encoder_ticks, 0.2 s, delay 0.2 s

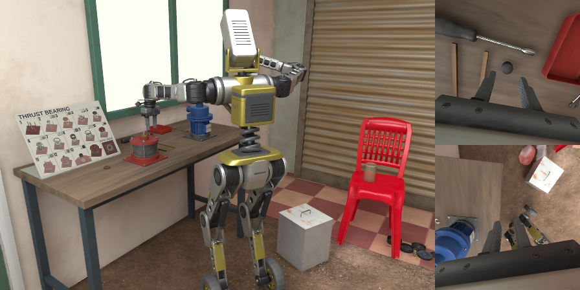R joints 101 55 -81 105 -79 106 94, 419 -250 263, 0 0 -100, -67 -75 0, 24. L joints 84 29 -94 42 -88 82 -136, 598 303 71, -1 0 -100, 51 -86 0, 44. Torso joints 398. Base. Camera -1360 750 591, 87 -39 -31, -41 -91 0
3197,2674,1125,3241,1149,3249,3112,24,3004,2379,974,2530,1050,2978,503,44,398,0,0,2048

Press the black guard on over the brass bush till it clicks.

3197,2675,1125,3241,1149,3248,3112,24,2964,2370,970,2511,1040,2927,496,44,398,0,0,2048
